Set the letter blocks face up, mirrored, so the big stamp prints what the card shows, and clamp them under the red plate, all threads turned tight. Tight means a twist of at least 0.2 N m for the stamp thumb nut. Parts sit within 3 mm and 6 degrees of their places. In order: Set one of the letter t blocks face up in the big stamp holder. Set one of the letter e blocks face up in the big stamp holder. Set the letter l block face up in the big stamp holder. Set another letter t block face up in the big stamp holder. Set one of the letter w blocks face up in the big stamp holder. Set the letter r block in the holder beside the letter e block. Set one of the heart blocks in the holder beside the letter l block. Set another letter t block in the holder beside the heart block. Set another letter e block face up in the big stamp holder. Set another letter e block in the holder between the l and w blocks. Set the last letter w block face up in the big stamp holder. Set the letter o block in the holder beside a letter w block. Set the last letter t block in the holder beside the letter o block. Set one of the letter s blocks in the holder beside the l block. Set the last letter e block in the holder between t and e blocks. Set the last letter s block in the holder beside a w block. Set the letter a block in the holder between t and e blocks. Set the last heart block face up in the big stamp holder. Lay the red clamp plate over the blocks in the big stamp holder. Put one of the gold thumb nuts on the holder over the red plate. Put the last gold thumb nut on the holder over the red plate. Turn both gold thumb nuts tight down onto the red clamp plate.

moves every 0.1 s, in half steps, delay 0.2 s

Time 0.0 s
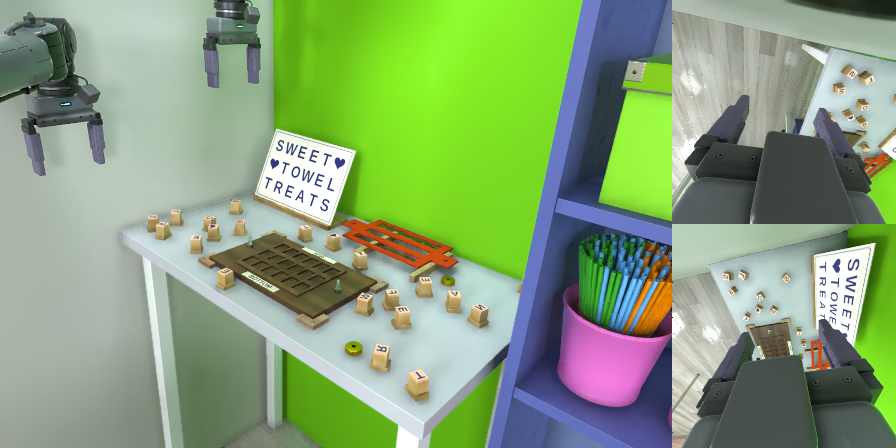C524 R448546536500600500568500573094e498421533 L383577479500600500568500573094e392528389

hold
B500503495
B501509481
B502517464
B503525449
B504529440
B504531436
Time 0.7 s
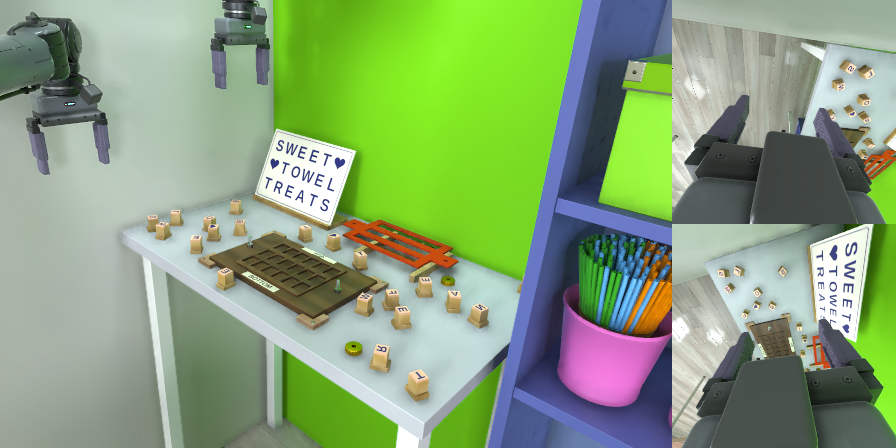C524 R455546532500600500573500568094e502421528 L385577480500600500573500568094e388528390

B504529440
B503524449
B502517463
B501509481
hold
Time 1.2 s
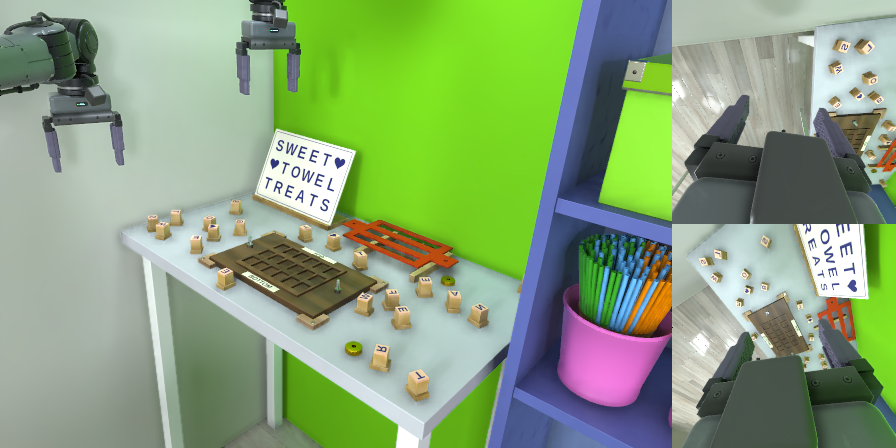C524 R469546519500600500586500552094e516421502 L391577482500600500586500552094e374528393

hold
hold
hold
hold
hold
hold
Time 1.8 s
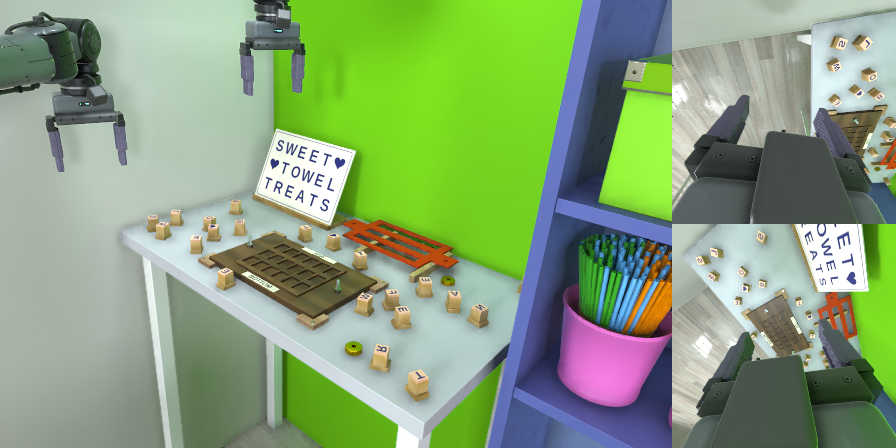C524 R471546516500600500587500549094e518421498 L392577482500600500587500549094e372528394

R498502503502498501500
R498502506504498505500
R498502509505498506500e523512490
R498504513507496508500e526518489
R495506516508494509500e530522487
R494506518511494508500e531522486
R496506519513494510500e537528480
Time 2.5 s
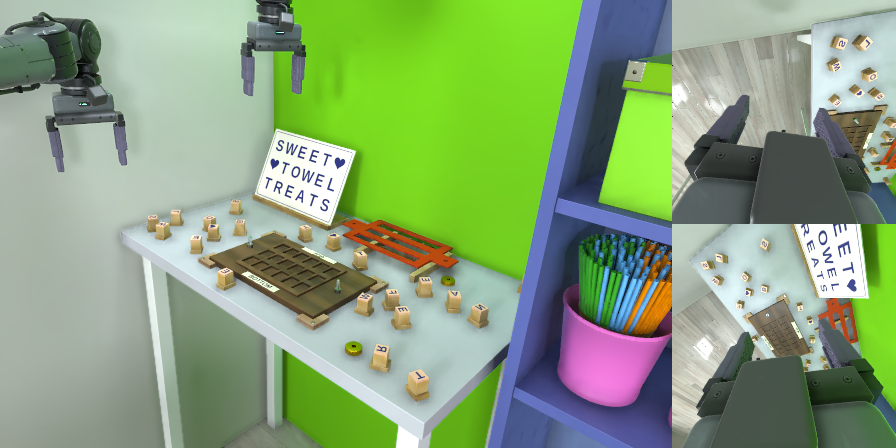C524 R471547518496600504586502551094e521423497 L392577482500600500587500549094e372528394

R496506522514494511500e544532475
R498506526516494512500e543538473
R498506529519494512500e548542466
R501506528520494510500e548550463
R501506528523496510500e544554461
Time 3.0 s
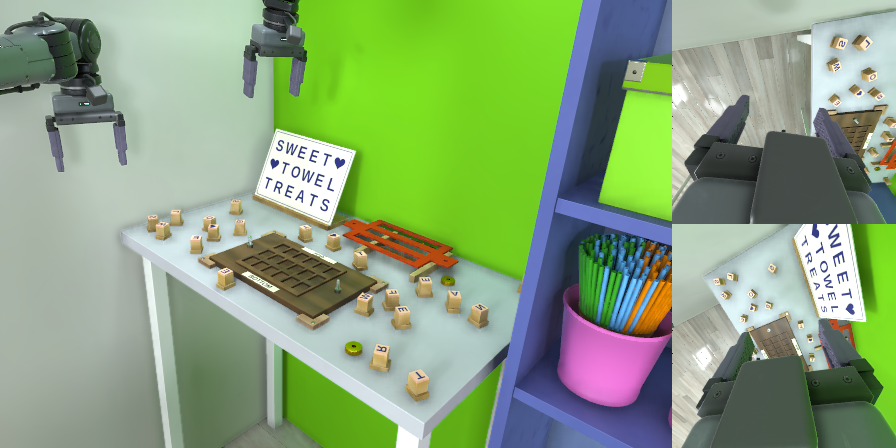C524 R470549524485598515583504556094e532431491 L392577482500600500587500549094e372528394

R504508531524498508500e543560460
R508508529524498505500e542568451
R510508527523498502500
R511510526524500501500e533578442
R516514522524504498500e527586438
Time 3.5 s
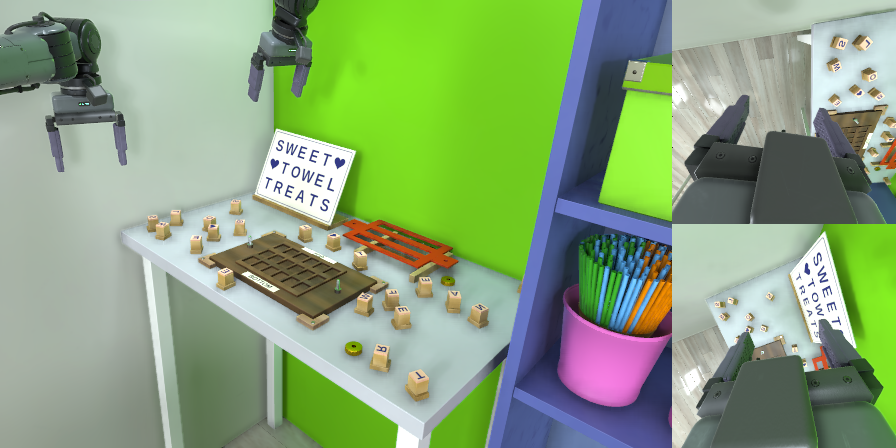C524 R471551532477591534580498560094e544447480 L392577482500600500587500549094e372528394

R520516517521506496500e520584437
R519516514520506493500e513582437
R520520510517506490500e505586434
R521526498513508490500e495588431
R520528493510510487500e486590429
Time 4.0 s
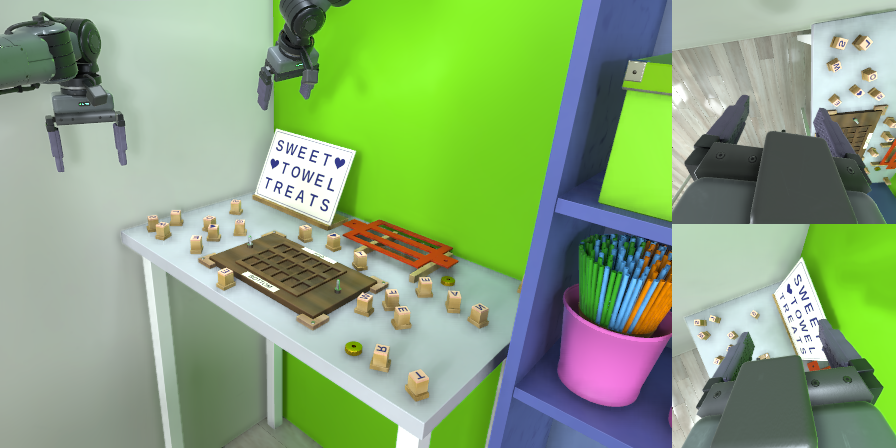C524 R475554538481582553582483555094e550468464 L392577482500600500587500549094e372528394

R517530488506510485500e477588430
R513534480501510486500e469584434
R510538473496510485500e462580434
R505540466494508485500e454576435
R496540459490506487500e447572437
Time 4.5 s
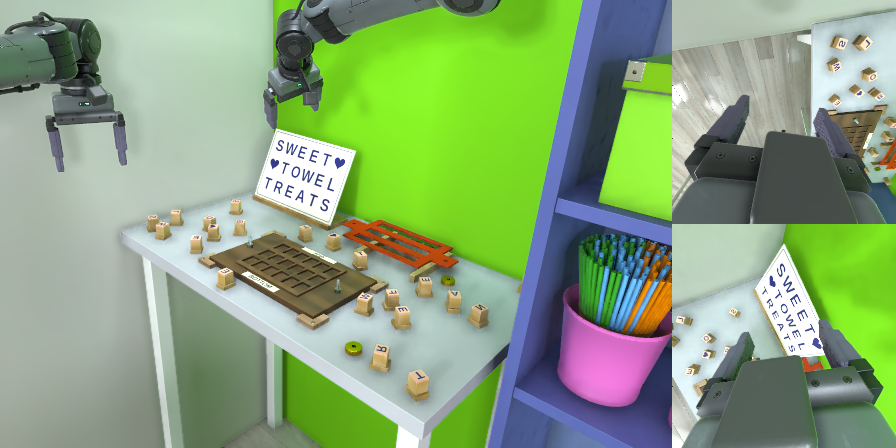C524 R480562535496580560583469547094e545493445 L392577482500600500587500549094e372528394

R489542454484504488500e441568443
R482540451483504490500e435560446
R475538446480502490500e431554448
R469538442478500493500e431548453
R463534442475498496500e430542457
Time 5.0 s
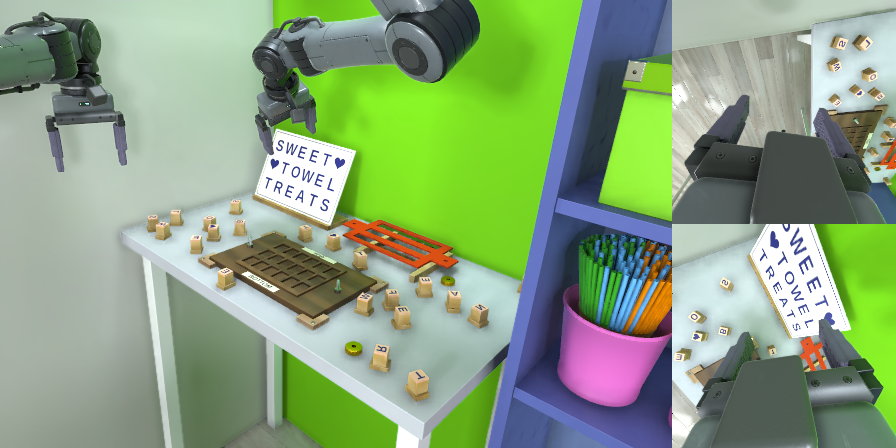C524 R479573524509586550581465546094e530512428 L392577482500600500587500549094e372528394

R459530442476496499500e429536461
R454524445476494499500e429530464
R452522444477494500500e430526467
R450518447478494503500e434520471
R452512451479492504500
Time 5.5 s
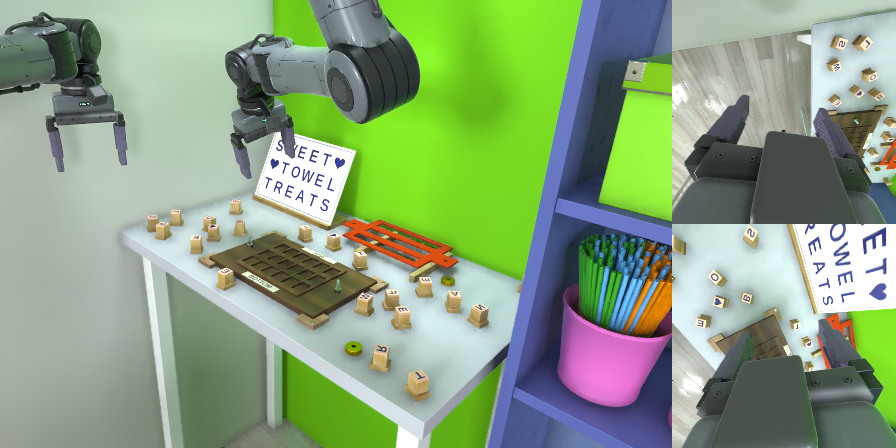C524 R469582510511594532579472554094e510523416 L392577482500600500587500549094e372528394

R454508455479492504500
R456506459481492506500
R459504464485492506500
R464502468486492505500e465504486
R470500473486494505500e470502490
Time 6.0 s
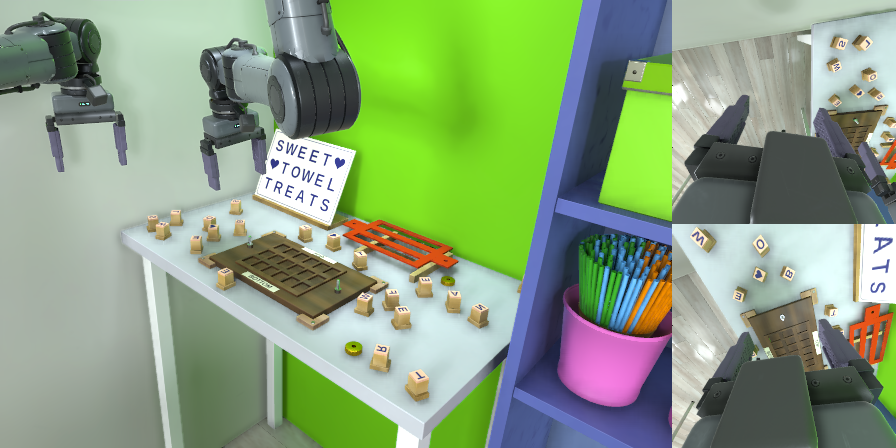C524 R455586495505599511575489565094e493527409 L392577482500600500587500549094e372528394

R474498481491496506500e474502491
R481500486495498504500e482500494
R489500492496498502500e490500497
Re493500500
hold
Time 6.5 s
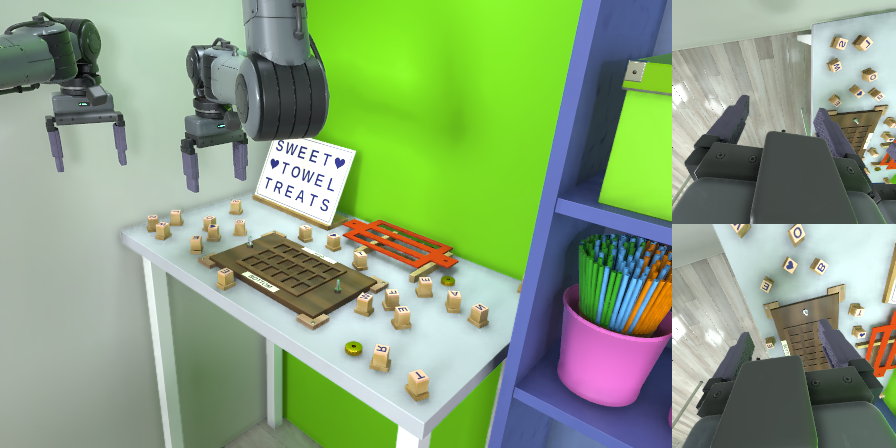C524 R447586489500600501572499569094e485528406 L392577482500600500587500549094e372528394

hold
E502500
R500500500 E517499
E542498
E574497
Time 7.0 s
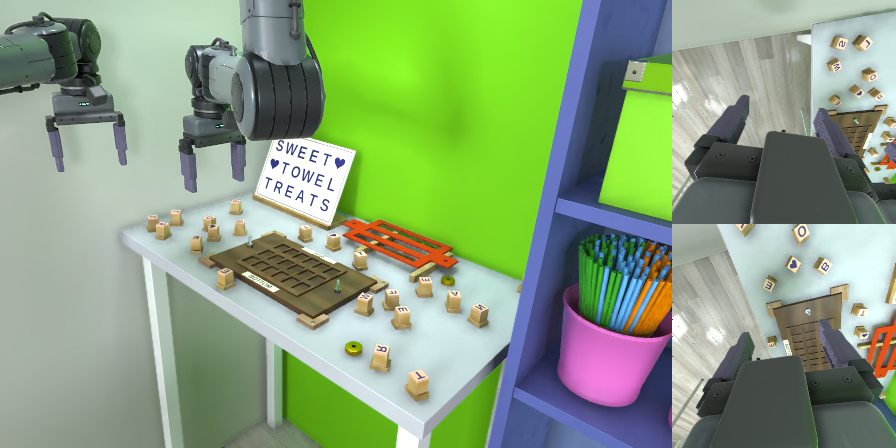C524 R446586488500600500572500570094e484528406 L392577482500600500587500549094e372528394

E605496
E630496
E647495
E654495
E651494
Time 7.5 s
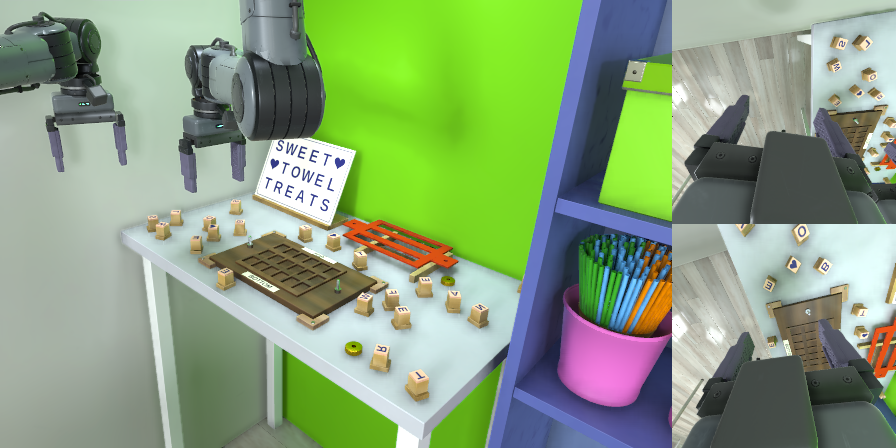C524 R446586488500600500572500570094e485528406 L392577482500600500587500549094e372528394

E639495
E616496
E587497
E552498
hold
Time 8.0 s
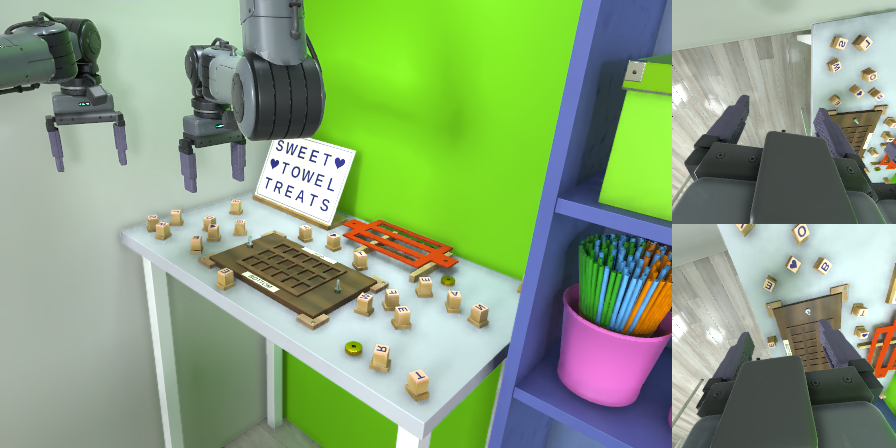C524 R446586488500600500572500570094e485528406 L392577482500600500587500549094e372528394

hold
hold
hold
hold
hold
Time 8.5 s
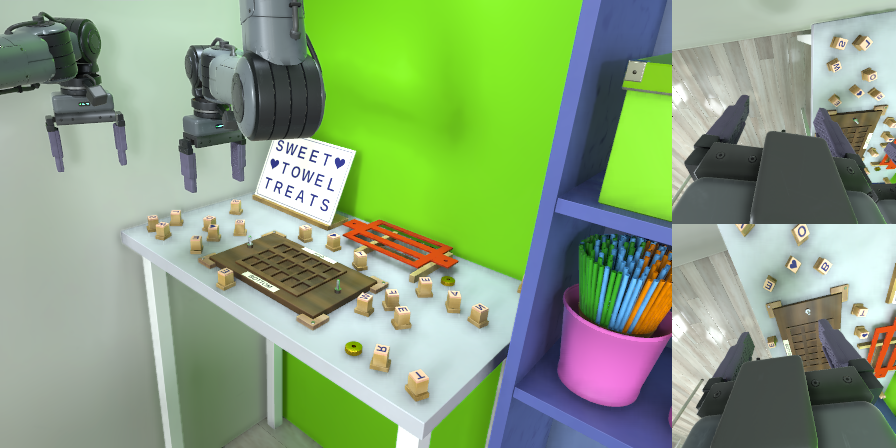C524 R446586488500600500572500570094e485528406 L392577482500600500587500549094e372528394

hold
B501499496
B501499489
B502499481
B504498473
B505497464
B505496456
B506496449
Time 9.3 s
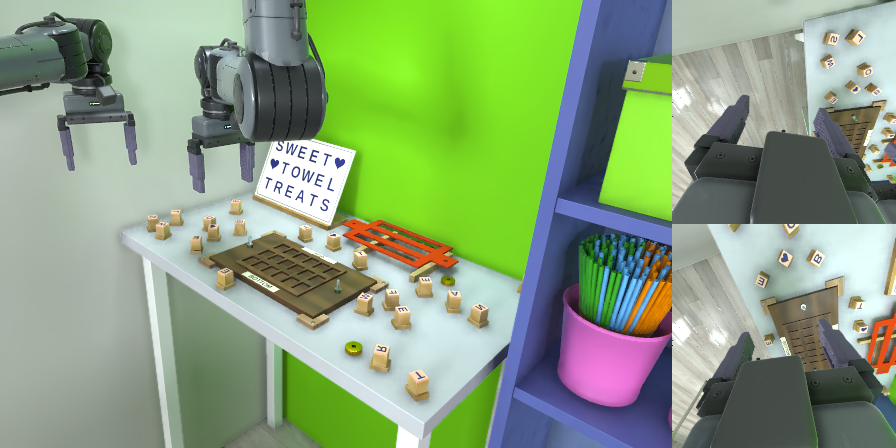C524 R452586487500600500575500566094e485528404 L397577485500600500590500544094e373528398

B507495443
B508495438
B509494433
B509494428
B509493424
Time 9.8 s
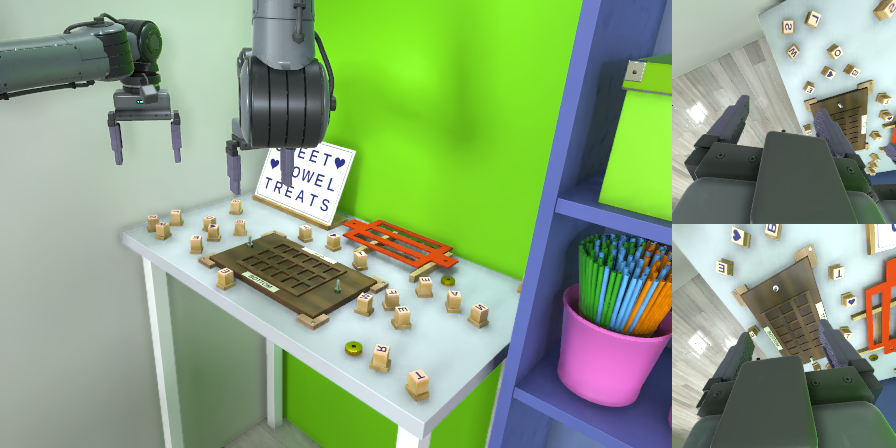C524 R471586485500600500587500550094e487528396 L417577493500600500597500525094e376528413

B510493421
B510493419
B510493419
B510493419
B510493420
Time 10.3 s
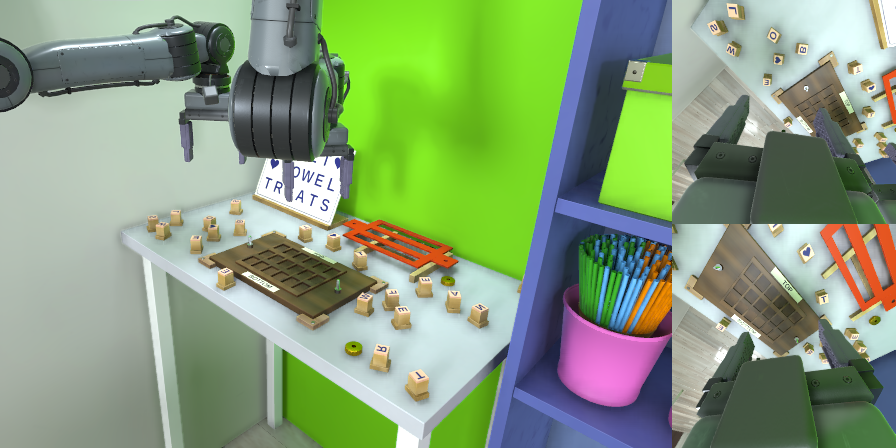C524 R498586474500600500598500522094e487528384 L448577498500600500600500496094e386528433

B509493421
B509493423
B509494427
B509494431
B508494436
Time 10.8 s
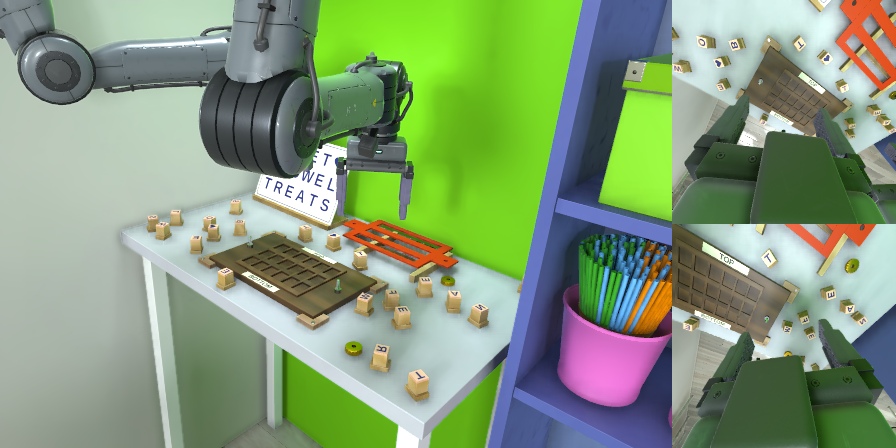C524 R519586457500600500600500495094e484528373 L478577494500600500595500469094e402528450

B507495442
B506496448
B506497455
B505497463
B504497471
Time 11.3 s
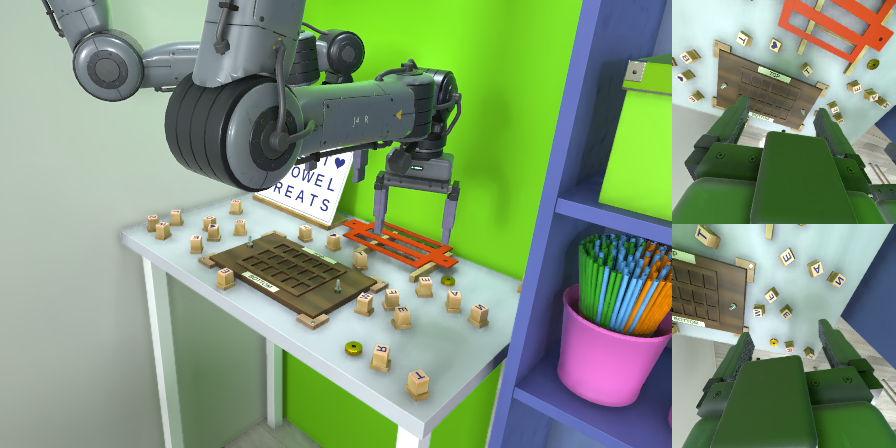C524 R534586436500600500595500468094e479528365 L504577482500600500583500445094e417528459

B503498478
B502499486
hold
hold
hold
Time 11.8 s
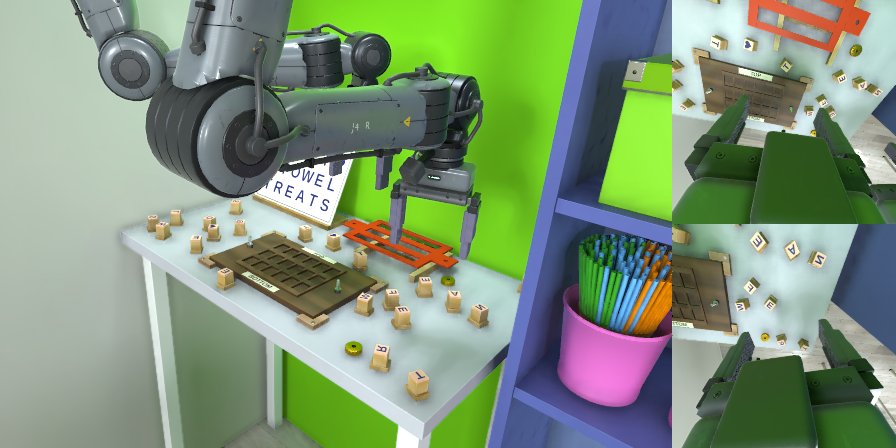C524 R539586427500600500591500459094e476528362 L514577476500600500577500437094e425528462

R499502501500496500460 L494506508500502500460 B500500499
R497504503500488500460 L486512521500504500460
R493508504500478500460 L473522538500508500460
R490512507500472500500 L461530552500514500500
R487514509500468500460 L455536563500516500460
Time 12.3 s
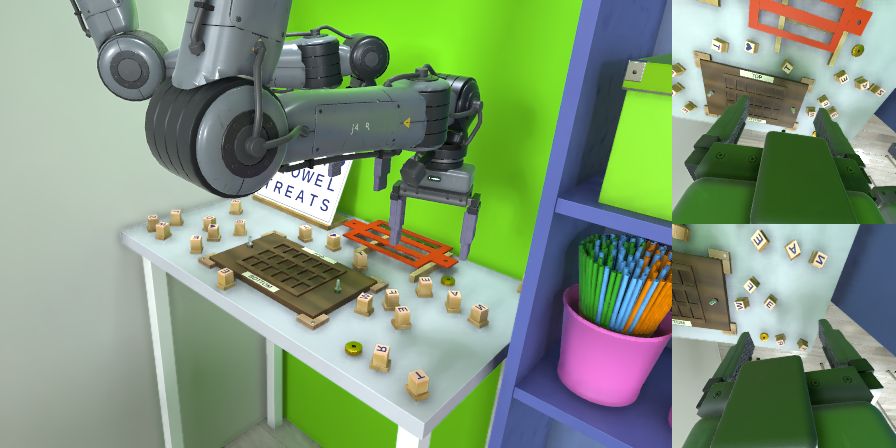C524 R539586427500600500593500462094e476528362 L513578478500600500576500435094e424528462

R487514509500464500464 L452540566500516500471
R490514509500462500500 L453540567500516500500
R488514508500464500500 L452540566500514500500
R488514508500464500500 L453538565500514500500
R488514508500466500500 L455538563501516501500
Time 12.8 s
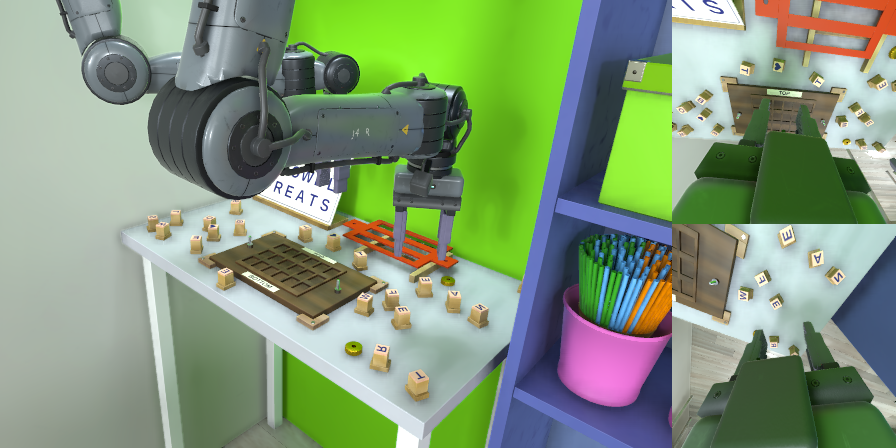C524 R536590429500600500600500493049e477528361 L501588494500600500566500425040e416530463

R491510508500472500500 L464530552503512500500
R494506505500480500500 L474520537501508499500
R497504503500490500500 L487512518
R499502501500496500500 L495504507500502500500
R500500500
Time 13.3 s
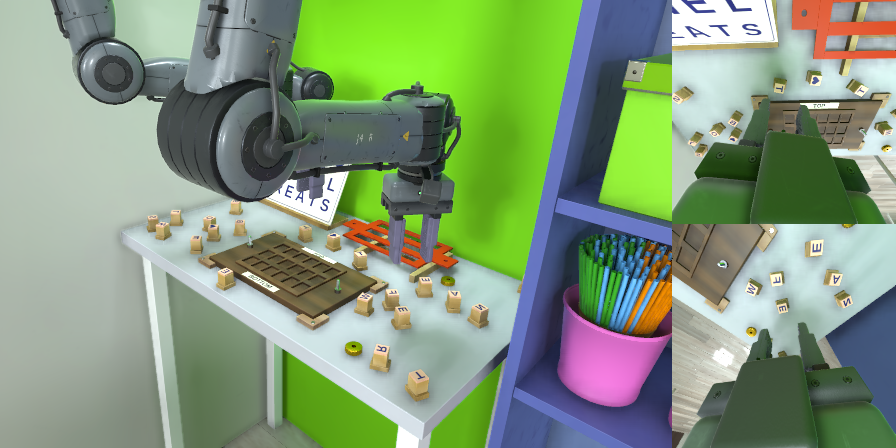C524 R533593431500600500598500521040e479528360 L490597509500600500557500418040e412531465

hold
hold
R500504500 L500504500
R500518500e497518503 L500518500e500518500
R500534500e496536501 L500534500e500536500
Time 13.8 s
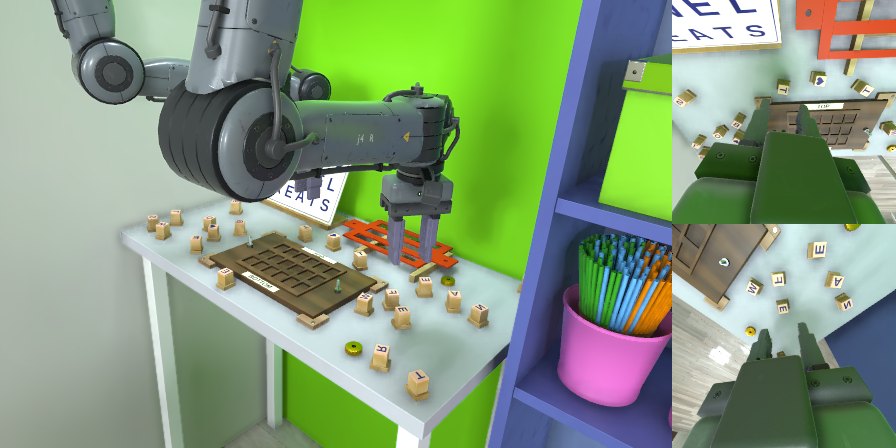C524 R533593431500600500597500523040e480528360 L489597510500600500556500417040e412531465

R500546500e497544500 L499546499e500544500
R500550500e501542499 L500550500e501542501
R500548500e501542499 L500548500e501540501
R500540500e500540500 L500542500e500540500
R500528500e494540503 L500530500e499540499
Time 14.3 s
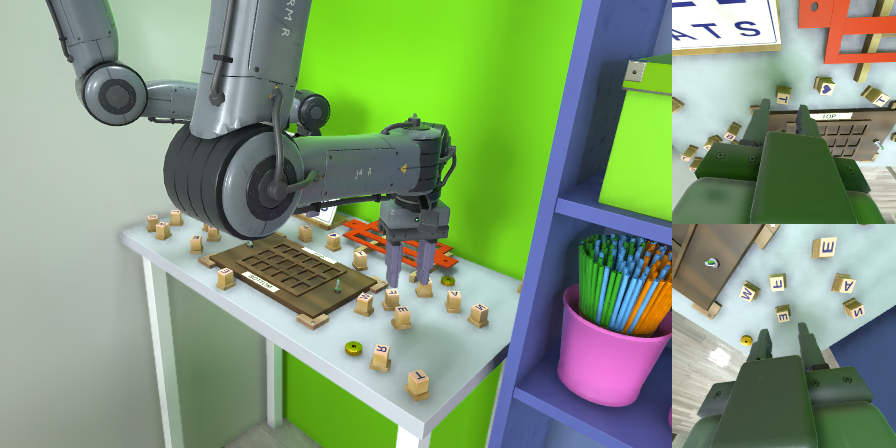C524 R533604431500600500597500523040e480537360 L489609510500600500556500417040e412539465

R500514500e493524504 Le499526499
hold
hold
hold
R500500500
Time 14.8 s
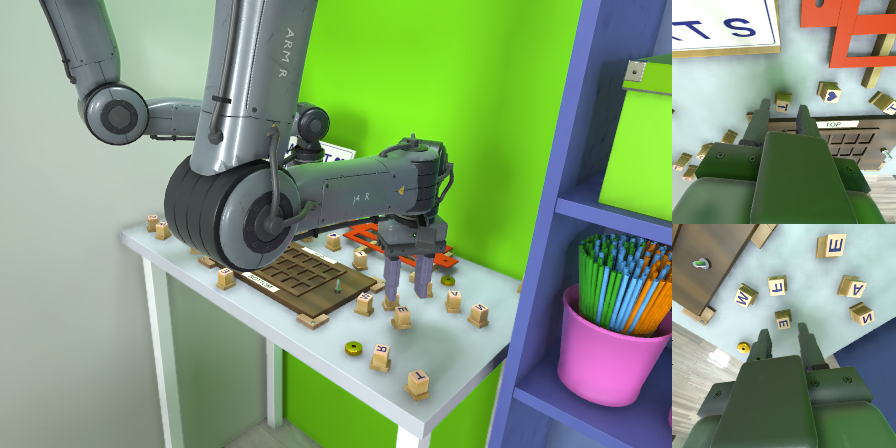C524 R533609431500600500597500523040e479545360 L489613510500600500556500417040e412547465

L500502500
L499506501500498500500
L497512500
L497522500500498500500
L497528500
L500522500
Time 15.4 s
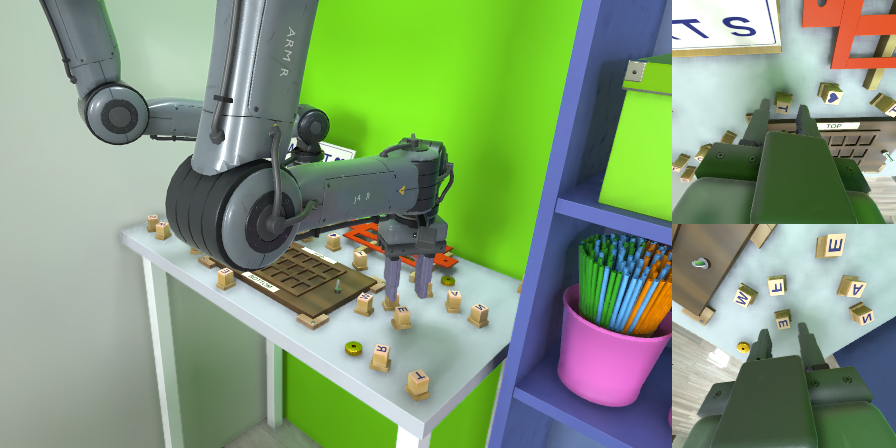C524 R533609431500600500597500523040e480545360 L489615510500600500557500418040e412547465

L501514501
hold
hold
hold
L499500499500500500460
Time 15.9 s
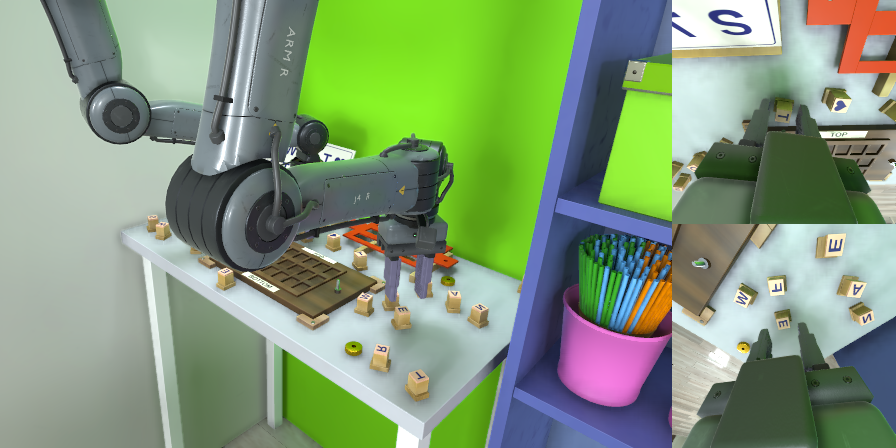C524 R533609431500600500597500523040e480545360 L489620510500600500557500418040e412547466

hold
hold
hold
hold
hold
L500488500
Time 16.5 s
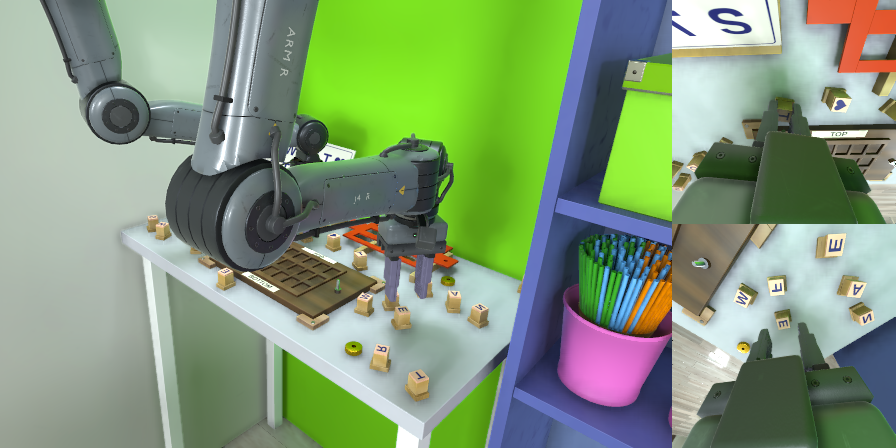C524 R533609431500600500597500523040e480545360 L489620510500600500557500418019e412547466

L500468500
L499450499500496500500
L496436493499490501500
L491444481499474501500
L484468465500454500500
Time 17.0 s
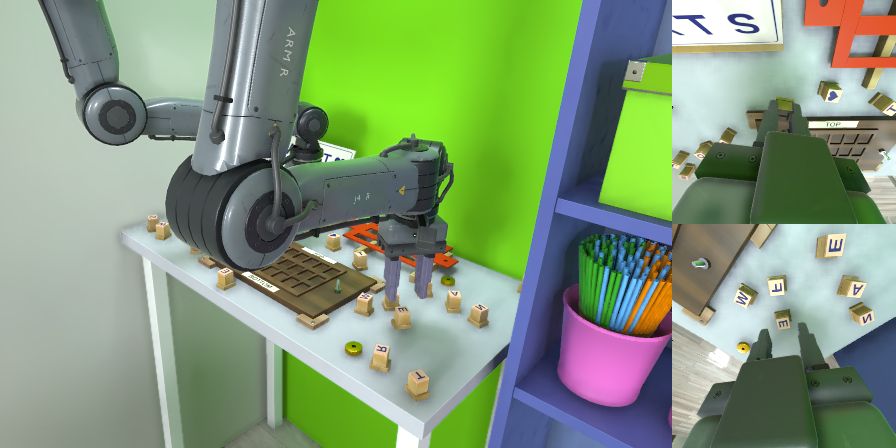C524 R533609431500600500597500523040e479545360 L489611510500600500559500419019e411547465

L475492449500438500500
L471500442500428500500
L470500441500422500500
L470500441500422500500
L470500441499422501500
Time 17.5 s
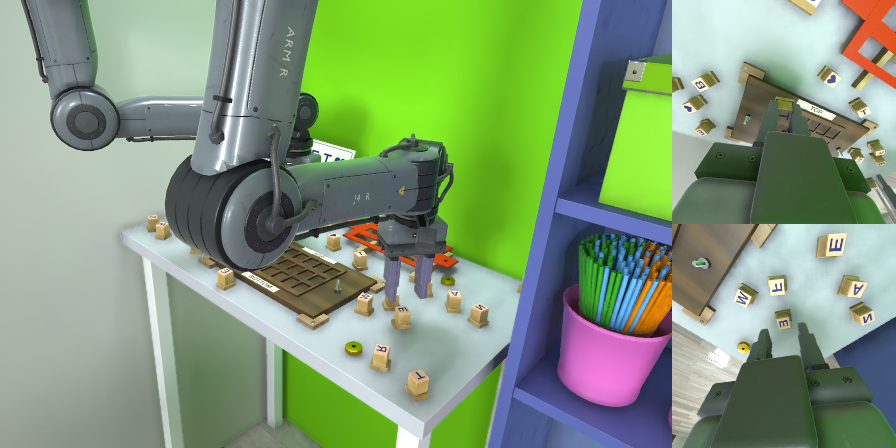C524 R533609431500600500597500523040e479545360 L483605498500600500592500460019e403548459

L470500441499422501500
L471500439500422500500
L470502441500420500500
L471502445500426500500
L475500449500434500500
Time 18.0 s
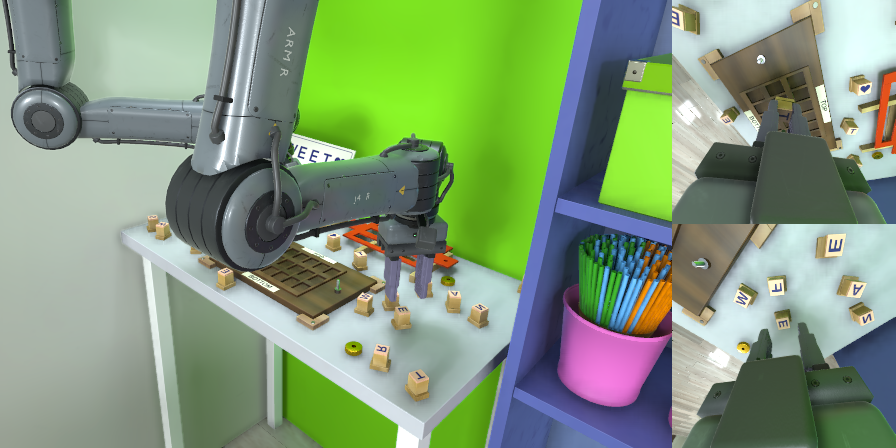C524 R533609431500600500597500523040e479545360 L475605481500600500594500534019e391548458

R500502500 L482508462499450501500
R500508500 L490522480499472501500
R500514500 L496532490500488500500
R500520500 L500538494
R500520500 L500532500
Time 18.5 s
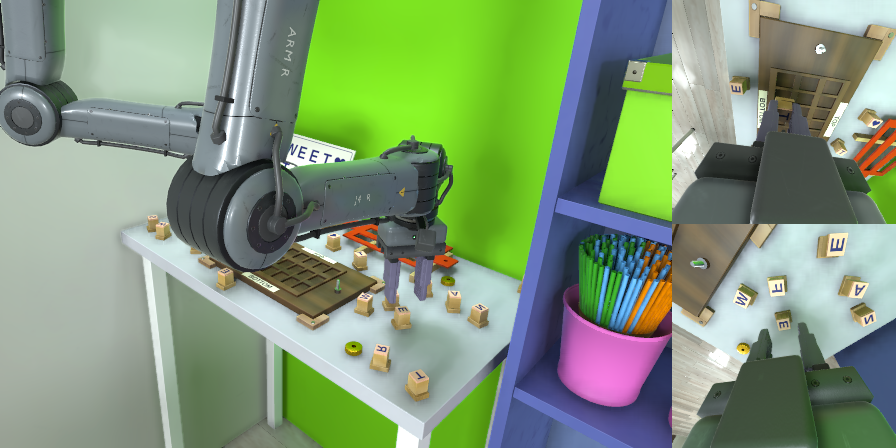C524 R533610431500600500597500523040e480545360 L469608472500600500570500572019e385547459

R501512499 L500516500500500500500
R500504500
L499502501
L500502500
hold
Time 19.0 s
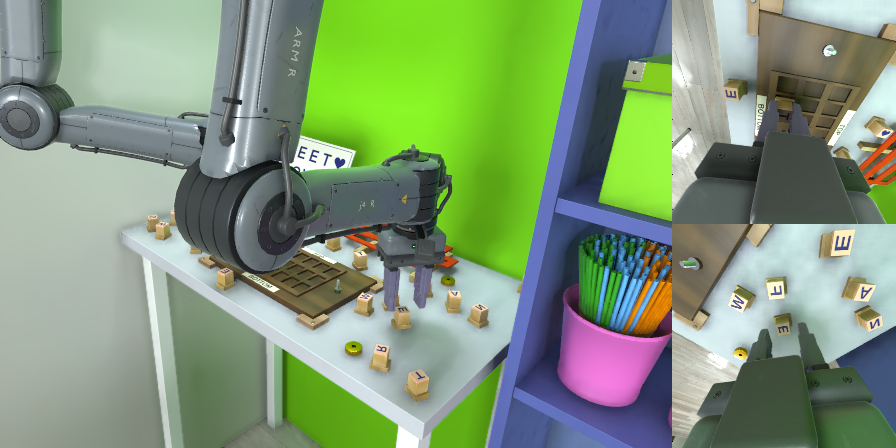C524 R533614431500600500597500523040e482545359 L469614471500600500568500573019e386547453

hold
R500506503501498501500 L499502501
R500512503 L499504501
R499520501500498500500 L499508499500498500500
R500524500 L499510499
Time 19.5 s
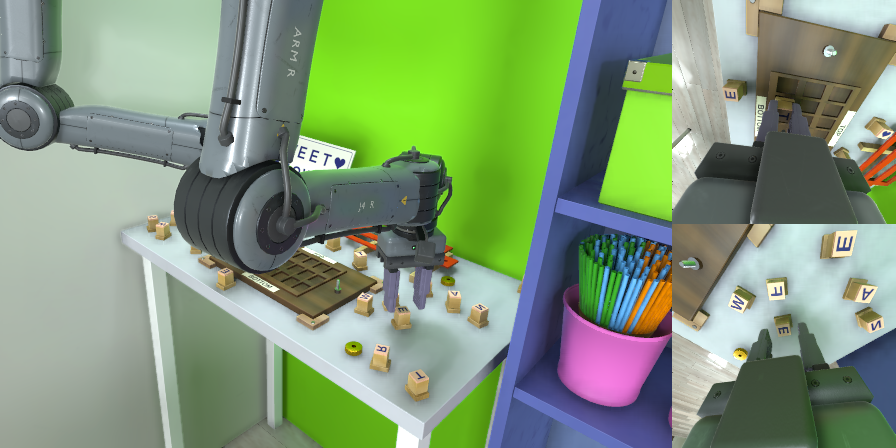C524 R533615432499600500597500524040e481545360 L469614471500600500568500573019e386547452

R500520500 L500508500
R500512503 L500508500
hold
hold
R501500499
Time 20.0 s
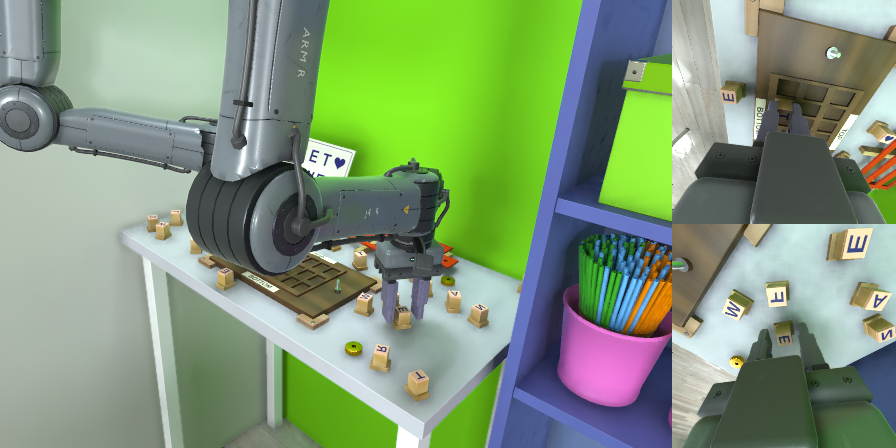C524 R532620432500600500597500525040e484545359 L469616471500600500568500574019e387547450

hold
L500500500
hold
hold
hold
R500500500500500500460 L500500500500500500511
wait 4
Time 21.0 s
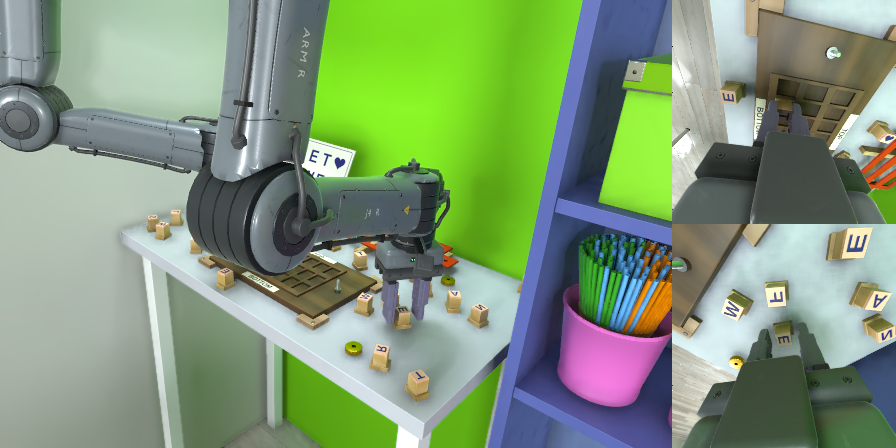C524 R533620432500600500597500524040e484545359 L469616471500600500568500573019e387547450

hold
R500498500
R500482500 L500486500
R500462500 L499470501
R496446504500504500500 L494468508501498501500
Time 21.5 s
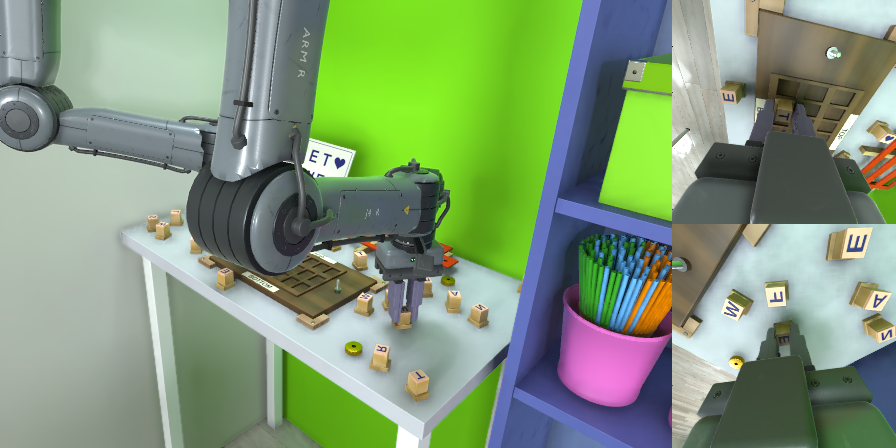C524 R533619432500600500597500524019e484545359 L469616471500600500568500573030e387547450

R490436507500514500500 L484476515501494501510
R474452513500534500500 L470486530501486501500
R458478522500556500500 L456494541501480504500
R448494529500572500500 L446500550501476504500
R443498533500580500500 L444500557503472503500
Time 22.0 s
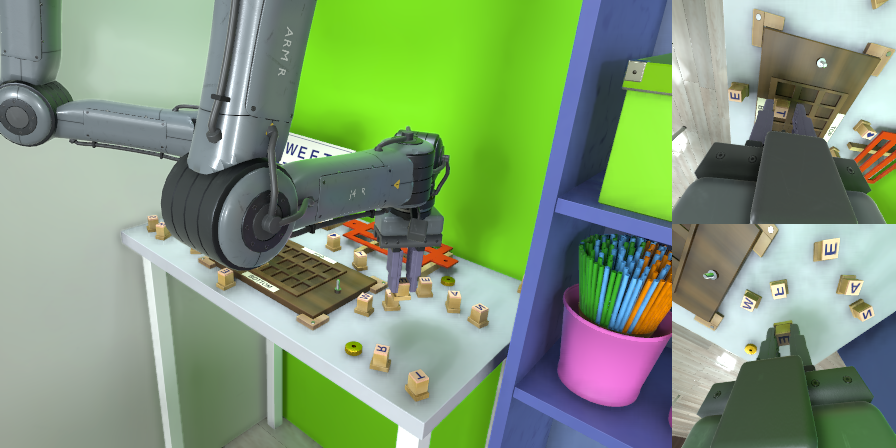C524 R531607433500600501599500516019e478544360 L467610474500600501565500576030e383546458

R439500534500584500500 L441500557504472504500
R439500534501586501500 L441500557504472507500
R439500534501586501500 L441500557504474507500
R440500536501584501500 L441500557503474506500
R439500534499584501500 L441502557501472507500
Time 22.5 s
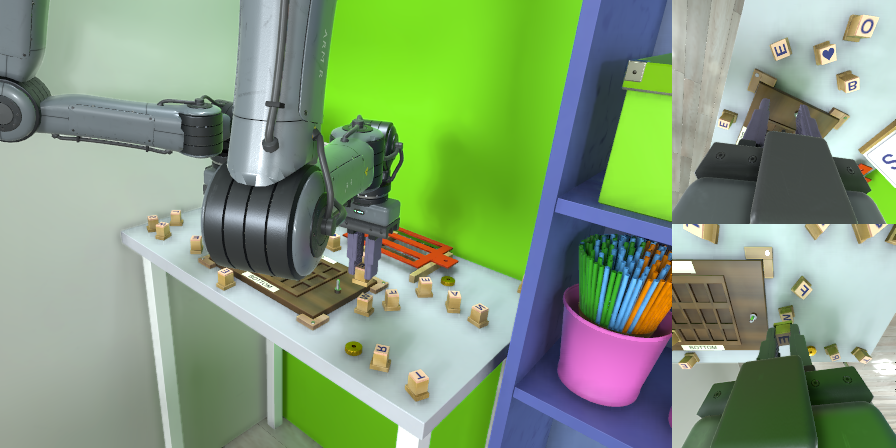C524 R514605442500600500580500440019e489544355 L450609490494600502542500591040e376545457

R439500534499586501500 L442502558502472509500
R440500536501586501500 L441500560502474509500
R439500534501584501500 L441498557501474507500
R438500533500584500500 L441500554501472507500
R440498536500584500500 L444500557501472507500
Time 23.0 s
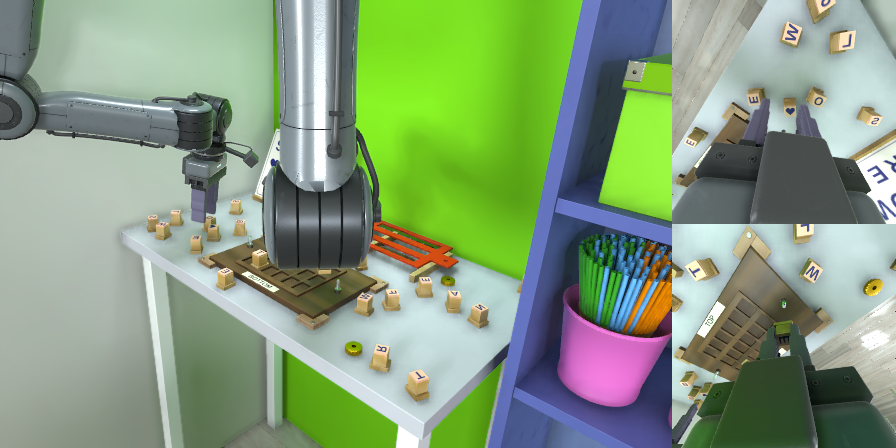C524 R498605452500600500512500401019e498546362 L434609506487599502518500598040e373544458

R446498533501578501500 L444500557501474507500
R452500528501568501500 L445500553500476506500
R465512518500548500500 L457504539501480504500
R481524509500526500500 L472508526501486504500
R493534501 L485516514
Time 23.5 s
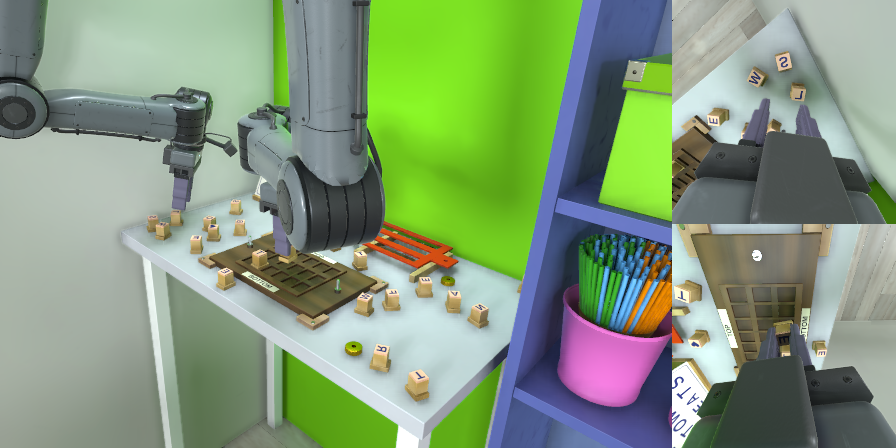C524 R482605460500600501441500419019e501548376 L418609521481598498492501600040e374544461

R497538500500502500500 L494522505500498503500
R501528499 L499518501
R501512501 L501508501
hold
R500500500 L500502500
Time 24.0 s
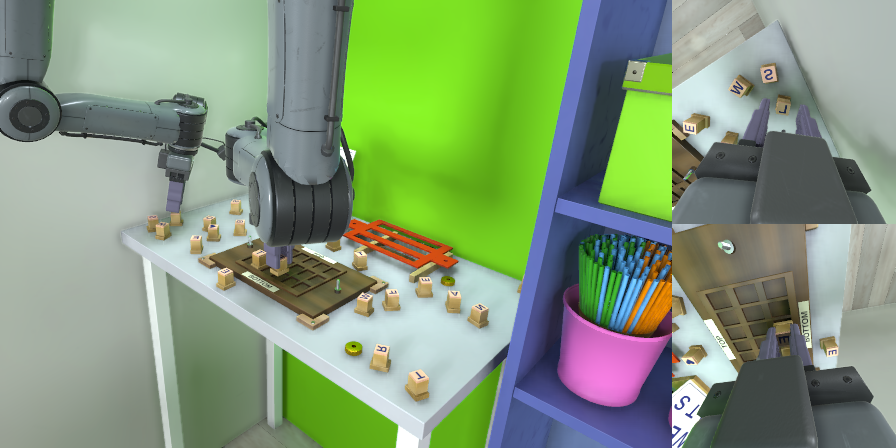C524 R479613462500600500432500427019e493548377 L414613525479598497485500599040e378545460

hold
hold
R500502500 L501504499
R499504501 L501510499500502500500
R497508500 L501520499
